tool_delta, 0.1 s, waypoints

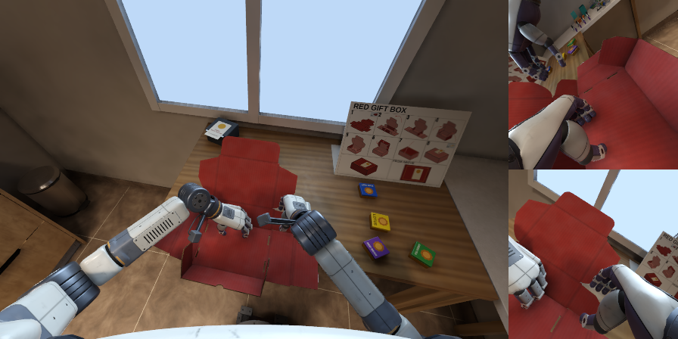R 88 596 308, -16 98 11, 12 -9 99, 50, tips 15 14 125, 21 80 125, 4 79 125, -13 80 122, -27 83 109. L -70 690 297, -4 100 1, -100 -4 4, 52, tips 15 -14 124, 21 -83 126, 4 -79 125, -12 -80 122, -27 -82 109. Base. Head 0 50. Camera 709, 0 76 64, 100 0 0

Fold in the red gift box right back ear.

R501501500500500500500t501499500i500500500m500500500r500500500l500500500 L480495510497500499498t499500500i500507500m500500501r499500500 B500500500 E500499
